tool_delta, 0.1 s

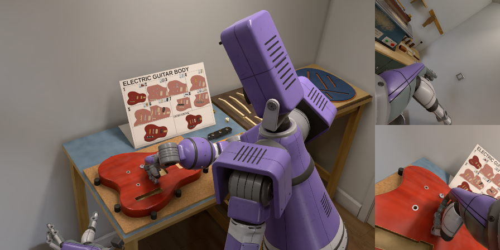R -81 1128 1217, -1 100 -1, -45 0 89, 6, tips 17 32 107, 18 61 108, 7 44 63, -10 42 57. L -257 872 765, -29 0 96, 95 -12 29, 96, tips 15 12 123, 21 -106 124, 4 -106 125, -13 -107 122. Base. Camera 1181, 3 58 81, 100 -5 0

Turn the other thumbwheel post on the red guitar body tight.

R500499500499499535494t500505497i501493497m500500500r500501499 L500500500 B500500500
